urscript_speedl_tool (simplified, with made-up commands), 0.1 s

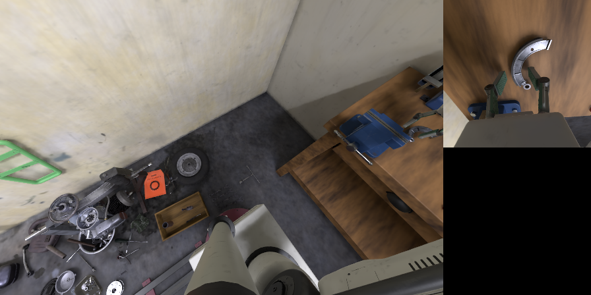R 779 517 301, 0 100 0, 57 0 -82, 50. Base. Camera 1423, 0 92 40, 100 0 0

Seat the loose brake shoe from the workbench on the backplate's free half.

speedl(in_tool([-0.001, 0.000, 0.027, 0.00, 0.00, 0.00]), a=5)
rq_move(154)
set_base([0.000, 0.000, 0.00])
